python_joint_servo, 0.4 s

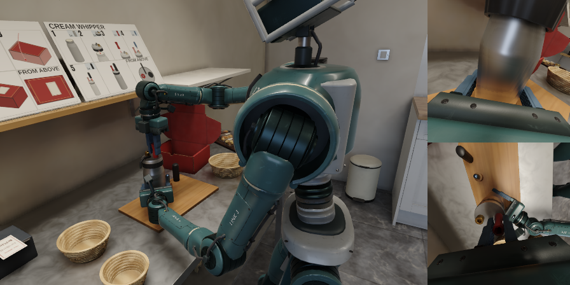R joints 78 25 -71 87 -102 104 165, 501 -100 237, 0 -1 -100, -96 27 0, 19. L joints 19 -1 -35 69 -83 26 -89, 527 -123 82, 52 -85 -9, -85 -52 1, 77. Torso joints 477. Base. Camera 25 696 598, 29 -89 -35, -95 -30 -3
right.servo_j([1.365, 0.429, -1.236, 1.524, -1.780, 1.812, 2.883])
right.gripper.move(0.019)
left.servo_j([0.336, -0.017, -0.612, 1.202, -1.445, 0.448, -1.548])
left.gripper.move(0.077)
torso.move(0.477)
base.move(0.000, 0.000, 0.000)

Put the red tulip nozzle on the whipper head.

right.servo_j([1.363, 0.429, -1.234, 1.519, -1.774, 1.811, 2.880])
right.gripper.move(0.031)
left.servo_j([0.338, -0.013, -0.618, 1.208, -1.452, 0.442, -1.533])
left.gripper.move(0.064)
